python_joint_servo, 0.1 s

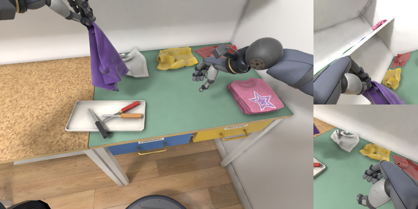R joints 78 52 -76 112 -110 59 -126, 539 -112 956, -9 32 -94, 96 27 0, 40, tips 15 19 124, 21 74 126, 4 74 126, -12 75 121, -28 77 109. L joints 121 77 -99 120 91 -35 16, 529 220 1170, 47 -33 -82, -67 48 -57, 0, tips 14 -40 125, 19 -52 126, 4 -50 125, -12 -47 122, -28 -49 109. Torso joints 638. Base. Head 5 52. Camera 125 7 1343, 61 5 -79, 9 -100 0
right.servo_j([1.361, 0.902, -1.322, 1.962, -1.927, 1.021, -2.207])
right.gripper.move(0.040)
right.move_thumb(0.015, 0.019, 0.124)
right.move_index(0.021, 0.074, 0.126)
right.move_middle(0.004, 0.074, 0.126)
right.move_ring(-0.012, 0.075, 0.121)
right.move_little(-0.028, 0.077, 0.109)
left.servo_j([2.110, 1.342, -1.719, 2.094, 1.591, -0.605, 0.282])
left.gripper.move(0.000)
left.move_thumb(0.014, -0.040, 0.125)
left.move_index(0.019, -0.052, 0.126)
left.move_middle(0.004, -0.050, 0.125)
left.move_ring(-0.012, -0.047, 0.122)
left.move_little(-0.028, -0.049, 0.109)
torso.move(0.638)
base.move(0.000, 0.000, 0.000)
head.move(0.086, 0.906)

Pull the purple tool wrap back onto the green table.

right.servo_j([1.335, 0.927, -1.304, 1.936, -1.878, 0.969, -2.227])
right.move_thumb(0.014, 0.019, 0.124)
right.move_ring(-0.012, 0.075, 0.122)
right.move_little(-0.027, 0.076, 0.109)
left.servo_j([2.093, 1.275, -1.720, 2.089, 1.492, -0.587, 0.396])
left.move_thumb(0.017, -0.064, 0.116)
left.move_index(0.020, -0.037, 0.120)
left.move_middle(0.004, -0.045, 0.123)
